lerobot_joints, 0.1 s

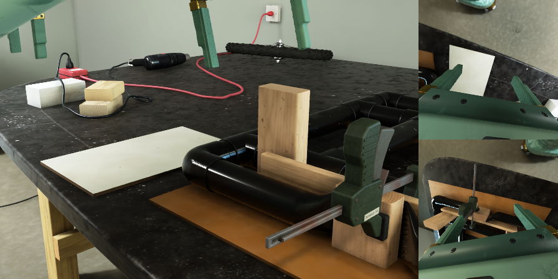R joints 142 42 -108 86 157 -139 70, 556 -313 1057, 0 -26 -97, -38 89 -24, 110. L joints 129 51 -92 103 154 -128 99, 510 259 1010, 0 0 -100, 0 100 0, 110. Torso joints 185. Camera 102 -732 1141, 64 71 -31, 74 -67 -1
{"right_j1.pos": 142.3, "right_j2.pos": 41.8, "right_j3.pos": -108.3, "right_j4.pos": 86.1, "right_j5.pos": 157.2, "right_j6.pos": -138.8, "right_j7.pos": 69.6, "right_grip.pos": 100, "left_j1.pos": 129.5, "left_j2.pos": 51.2, "left_j3.pos": -92.1, "left_j4.pos": 102.6, "left_j5.pos": 153.8, "left_j6.pos": -128.0, "left_j7.pos": 98.8, "left_grip.pos": 100, "t1.pos": 185.1}

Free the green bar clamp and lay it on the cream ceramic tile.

{"right_j1.pos": 142.0, "right_j2.pos": 39.2, "right_j3.pos": -110.9, "right_j4.pos": 82.8, "right_j5.pos": 153.9, "right_j6.pos": -139.5, "right_j7.pos": 60.0, "right_grip.pos": 100, "left_j1.pos": 130.4, "left_j2.pos": 56.2, "left_j3.pos": -92.6, "left_j4.pos": 104.8, "left_j5.pos": 155.0, "left_j6.pos": -130.1, "left_j7.pos": 97.6, "left_grip.pos": 100, "t1.pos": 184.8}
